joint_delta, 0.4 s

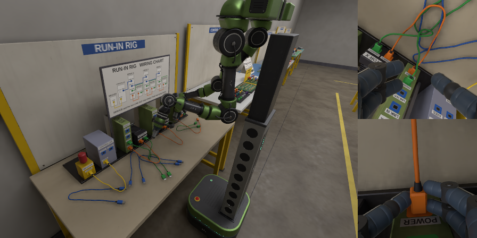R joints -29 24 45 -35 -86 -53, 540 -38 55, 10 4 -99, -4 100 4, 12, tips 0 -14 145, 12 15 146, -12 15 146. L joints 42 -16 125 -20 -86 -100, 345 450 243, 41 -7 -91, -41 87 -26, 31, tips 0 24 145, 12 -23 147, -12 -23 146. Torso joints 817. Base. Camera -258 1066 843, 50 -71 -50, -80 -60 5

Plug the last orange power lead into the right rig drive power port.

R497488521500493502488t500515493i500486494m500488495 L501499501501501499499t500500500i500500500m500500500 B500500500
